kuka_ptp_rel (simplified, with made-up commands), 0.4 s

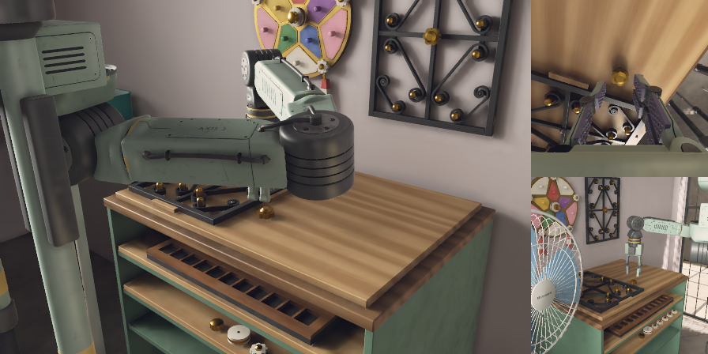R joints 71 90 -79 129 97 -98 -51, 591 -41 80, 0 1 -100, -94 -34 0, 45. Torso joints 621. Base. Camera -136 -697 477, 70 62 -36, 66 -75 -2

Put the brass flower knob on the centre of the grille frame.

PTP_REL {A1 0.09, A2 -1.10, A3 -2.08, A4 0.23, A5 -2.24, A6 0.50, A7 -1.07}
